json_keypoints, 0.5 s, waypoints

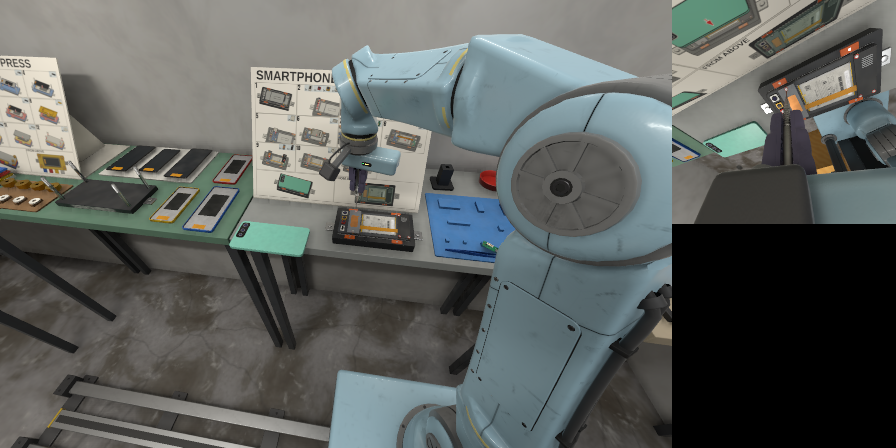R 449 214 104, 1 -1 -100, -25 -97 1, 7. Base. Head 8 46. Camera 20 196 427, 69 10 -72, 14 -99 0
{"arm": {"points": [448.1, 215.1, 223.7, 452.3, 227.1, 103.6, 445.6, 201.0, 103.8]}, "base": [0.0, 0.0, 0.000], "head": [0.141, 0.802]}

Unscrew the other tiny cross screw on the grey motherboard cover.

{"arm": {"points": [450.7, 213.8, 223.0, 460.7, 215.5, 103.1, 441.7, 209.3, 103.0]}, "base": [0.0, -0.1, 0.000]}
